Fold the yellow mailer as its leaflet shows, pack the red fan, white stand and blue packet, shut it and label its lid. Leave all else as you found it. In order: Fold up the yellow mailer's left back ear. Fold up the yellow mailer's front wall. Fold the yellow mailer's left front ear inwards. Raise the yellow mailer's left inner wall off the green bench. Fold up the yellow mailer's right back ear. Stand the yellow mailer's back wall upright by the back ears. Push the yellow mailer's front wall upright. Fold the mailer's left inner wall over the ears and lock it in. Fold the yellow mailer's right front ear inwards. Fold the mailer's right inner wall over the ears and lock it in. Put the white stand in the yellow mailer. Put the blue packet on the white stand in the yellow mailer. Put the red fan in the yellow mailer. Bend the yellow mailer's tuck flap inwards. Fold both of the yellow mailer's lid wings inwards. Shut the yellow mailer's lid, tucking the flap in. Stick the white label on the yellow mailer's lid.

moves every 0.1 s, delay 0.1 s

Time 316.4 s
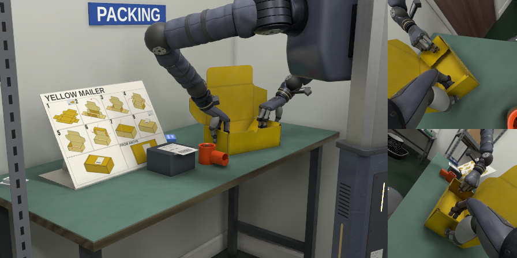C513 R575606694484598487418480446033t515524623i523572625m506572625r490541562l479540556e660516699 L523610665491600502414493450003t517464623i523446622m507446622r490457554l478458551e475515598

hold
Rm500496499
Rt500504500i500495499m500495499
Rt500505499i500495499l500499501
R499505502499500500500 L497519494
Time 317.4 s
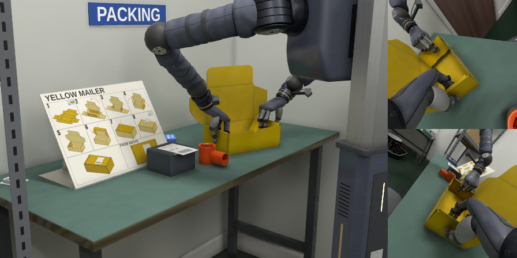C513 R575607694484598489418480446027t515525624i523567625m506567625r490543559l478539557e659517699 L523610665491600502414493450003t517464623i524445623m507446622r490456555l478458551e475515598

R501523502501500495500t501510498i500497500m500497499r500498503l501501499
R502525502501501493500t501512498
R503526502500501493500t500513497i500496499m500497499
R504527502500501493500t500514497r500498505
R505527502500501493500t500515496i499496499m500497499
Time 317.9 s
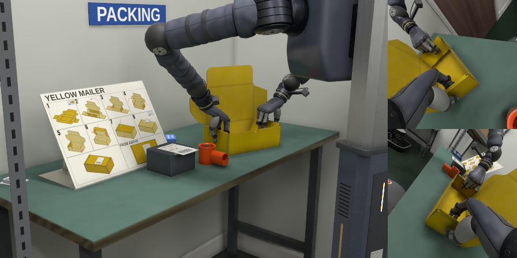C513 R574609694491600496417491445025t516525624i523565624m506565624r490542555l479540556e654512700 L523610665491600502414493450003t516464623i524445623m507446622r490456555l478458551e475515598

R505527502499500492500t500516496l500500499
R505526502498500493500t500517495i499496499
R505526502498501493500t500517495m499497499
R505526502498501493500t501518495i500496499r499500507
R505525502498501494500t501519495i500496499m500497499
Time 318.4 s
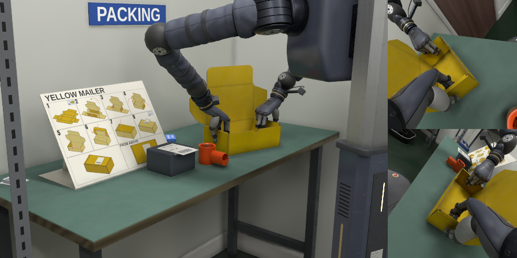C513 R575610695503600504417505444021t516527623i523563624m506563623r490541553l478540555e645505701 L523610665491600502414493450003t516464623i524445623m507446622r490456555l478458551e475515598

Rt501519495i500496499m500497499
R505523502495501498500t501520494i499496499m500497499r500500508l500500499
R505523502t501521493i499496499m500497499
Rt501522493i499496499m500497499
Rt501523493i500495499m500496499r499500508
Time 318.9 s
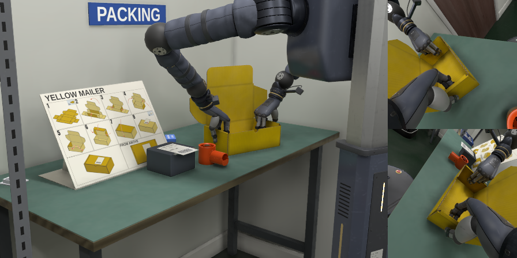C513 R575610695507600507417509445018t516528623i522561623m506561622r490542552l478540554e642503701 L523610665491600502414493450003t516464623i524445623m507446622r490456555l478458551e475515598

Rr499500506
R504518501494500500500t500511497i500498499m500499499r500500503
R501510499494498500500t500500499i500501500m500501500r500500501e508517499
R499506498495495499500t500498500i499502500m500502500e506515499
R499504497496492499500t500498500i500503500m500504500
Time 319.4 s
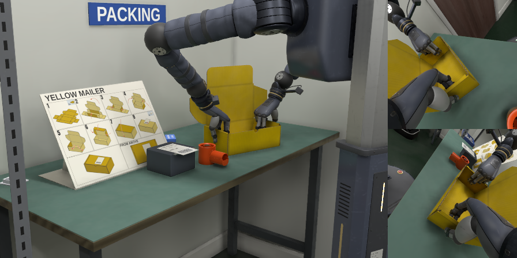C513 R575611695507600506419509442020t516526623i523561623m506561622r490542551l478540554e643505701 L523610665491600501414493450003t517464623i524445623m507446622r490457555l478458551e475515597

R499504496498490499500t500497500i500504500m500505500
R499504496498489500500i500504500m500505501r500499501
R498503498499491500500t501498500
R499503500499496500500r500500501
hold
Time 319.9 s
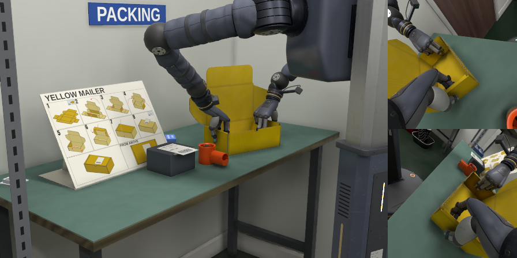C513 R575612693507600505430509429031t516521623i522568623m506567623r490541553l478540554e642508700 L523610665491600502414493450003t517464623i524445623m507446622r490457555l478458551e475515597

Rt500501500
Ri500499501
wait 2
R499502500t500502500
hold
Ri500499499
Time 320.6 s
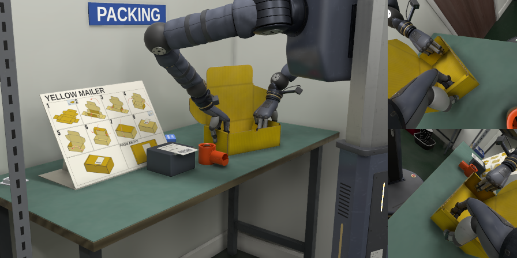C513 R575612692507600505430508429031t516521624i522568624m506567623r490541553l478540554e642508700 L523610665491600502414493450003t517464623i524445623m507446622r490457555l478458551e475515597

Ri500498499
hold
Rt499500500i501504501m500499502r500499513l501499506
R499501501t499499501
R500501502m500498502
R500502503501500499500i501502501m500501501
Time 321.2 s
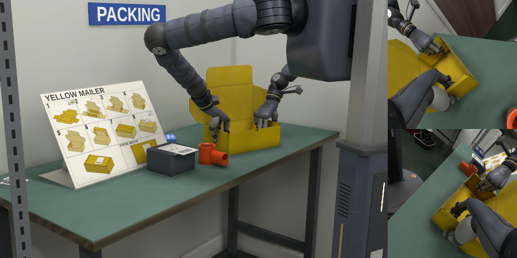C513 R575612692507600505430508429034t516521624i523571625m506567625r490540566l479539560e642508700 L523610665491600502414493450003t517464623i524445623m507446622r490457555l478458551e475515597

R500502503501500498500t500508499i500498500m500498499r500500499l500500499e500502500
R500502503502500498500t500509499i500496500m500496499l500500498e501503500
R501502503502500498500t500508499m500496499r500500498e502501500
R501501503t500506499i500495500m500495499l500501498e501500500
R500501503501500498500t500507499i499494499m500493498r500500498e500501500
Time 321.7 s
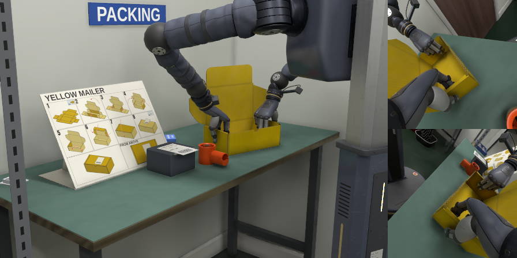C513 R576612693510599507430512429026t515527624i524570626m506567625r490540564l478539558e643508700 L523610665491600502414493450003t517464623i524445623m507446622r490457555l478458551e475515597

R500502503502500498500t500507498i499493498m500492497e500501500
R500502503502500498500t501509498i499492498m499491497l501500499
R500502503502500498500t501509497r500500499
Rt501510497i499492498m499491497
R500501503501500499500t501511497r499501499l500500499
